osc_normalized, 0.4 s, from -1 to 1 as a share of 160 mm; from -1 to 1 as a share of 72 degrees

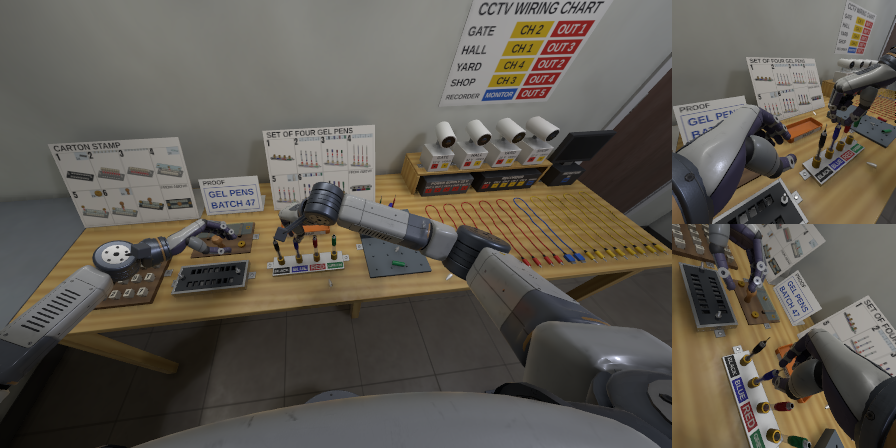R 540 61 147, 4 4 -100, 76 64 6, 7, tips 15 31 125, 15 62 126, 6 44 74, -10 40 66, -22 39 59. L 532 241 154, 3 -73 -68, -92 25 -30, 24, tips 15 -27 124, 21 -66 126, 4 -66 126, -12 -67 122, -27 -69 109. Base. Head -7 49. Camera 128 -9 655, 66 -8 -75, -12 -99 0

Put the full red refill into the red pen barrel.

[0.107, -0.251, 0.246, 0.000, 0.000, 0.000, 0.87, 0.000, 0.000, 0.000, 0.000, 0.000, 0.000, 0.000, 0.000, 0.000, 0.000, 0.000, 0.000, 0.000, 0.000, 0.000, 0.000, 0.000, 0.000, 0.000, 0.000, 0.000, 0.50, 0.000, 0.000, 0.000, 0.000, 0.000, 0.000, 0.000, 0.000, 0.000, 0.000, 0.000, 0.000, 0.000, 0.000, 0.000, 0.000, 0.000, 0.000, 0.000, 0.000]
